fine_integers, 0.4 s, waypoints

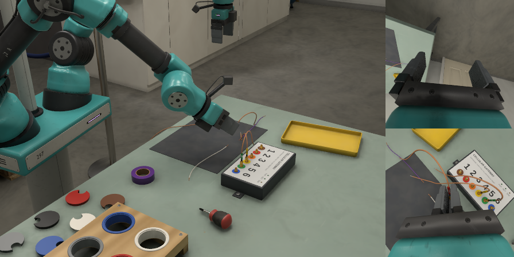R 753 -26 97, 62 46 -64, 71 -67 22, 8. L 534 441 201, 0 0 -100, 0 100 0, 94. Camera 1147 -1067 684, -39 79 -47, 90 43 -2
75279,-2633,9682,-24355,-12037,-12597,810,53421,44070,20133,5,31410,-14,9400

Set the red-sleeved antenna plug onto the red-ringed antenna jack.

79261,-3809,8549,-22676,-5370,-18230,0,53418,44095,20127,3,31414,-7,9400
